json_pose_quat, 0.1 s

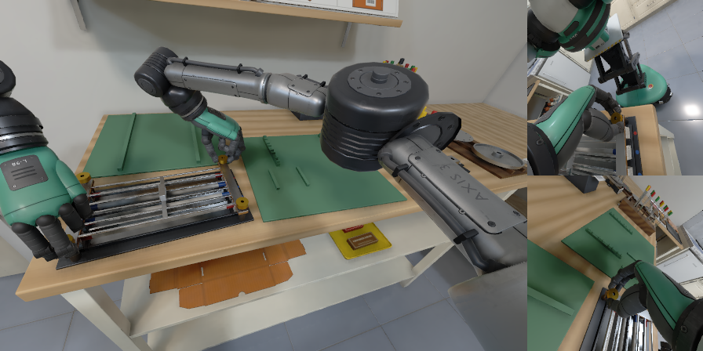R 639 -135 874, 1 -1 -100, -6 -100 1, 16, tips 14 30 124, 24 60 125, 6 62 125, -10 42 56, -22 42 51. L 480 147 872, 1 0 -100, 93 36 1, 16, tips 16 -31 124, 23 -61 124, 6 -63 124, -10 -43 56, -22 -42 51. Base. Head -22 25. Camera 204 -34 1185, 69 -35 -63, -37 -92 10
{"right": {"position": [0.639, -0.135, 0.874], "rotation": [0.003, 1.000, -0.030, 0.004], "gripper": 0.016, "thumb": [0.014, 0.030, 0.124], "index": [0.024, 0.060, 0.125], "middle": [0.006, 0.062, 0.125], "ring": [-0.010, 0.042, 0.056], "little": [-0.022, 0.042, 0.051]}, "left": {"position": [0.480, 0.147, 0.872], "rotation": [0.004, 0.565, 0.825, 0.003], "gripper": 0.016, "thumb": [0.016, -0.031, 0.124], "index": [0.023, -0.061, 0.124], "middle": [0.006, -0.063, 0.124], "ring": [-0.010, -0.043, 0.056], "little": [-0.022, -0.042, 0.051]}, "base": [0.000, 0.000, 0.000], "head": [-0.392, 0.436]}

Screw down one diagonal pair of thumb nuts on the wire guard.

{"right": {"position": [0.637, -0.137, 0.874], "rotation": [0.002, 0.987, -0.160, -0.001], "gripper": 0.001, "thumb": [0.018, 0.045, 0.120], "index": [0.023, 0.054, 0.123], "middle": [0.006, 0.057, 0.123], "ring": [-0.010, 0.042, 0.057], "little": [-0.021, 0.041, 0.052]}, "left": {"position": [0.479, 0.147, 0.872], "rotation": [-0.001, 0.668, 0.744, 0.005], "gripper": 0.001, "thumb": [0.014, -0.047, 0.118], "index": [0.023, -0.057, 0.123], "middle": [0.006, -0.057, 0.121], "ring": [-0.011, -0.043, 0.056]}, "head": [-0.389, 0.435]}
